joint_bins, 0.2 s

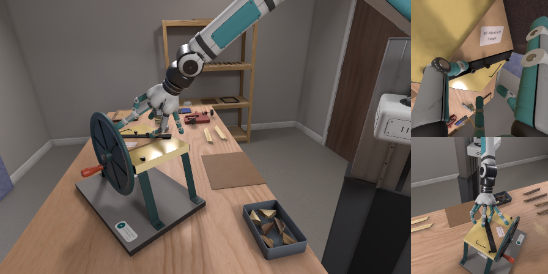R joints 64 45 83 -25 15 67, 374 -708 239, 17 -60 -78, -36 -78 51, 76, tips 0 -47 147, 113 -37 129, 26 37 147, -27 37 147, -113 -37 129. Torso joints 870. Camera 832 -150 498, -74 -53 -41, -58 82 -1

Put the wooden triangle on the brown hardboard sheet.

128 127 130 124 127 132 121 128 129 129 128 128 128 128 128 128 128 128 128 128 128 128 128
